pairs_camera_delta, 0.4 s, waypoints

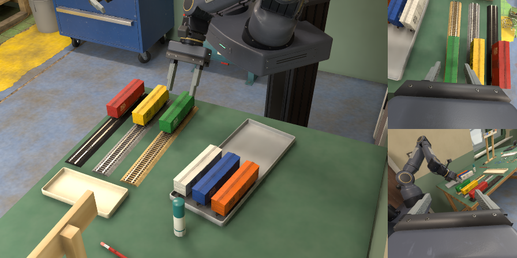R -235 -405 1412, 57 57 -60, -80 56 -23, 110. L -35 -109 1229, -22 97 12, -91 -25 34, 58. Camera 767, -1 -79 -62

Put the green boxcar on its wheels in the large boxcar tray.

R: position x=+0 y=+0 z=+0 | L: position x=-10 y=+48 z=+6 rotation rx=+0.2 ry=+0.0 rz=-0.2 grip=-26
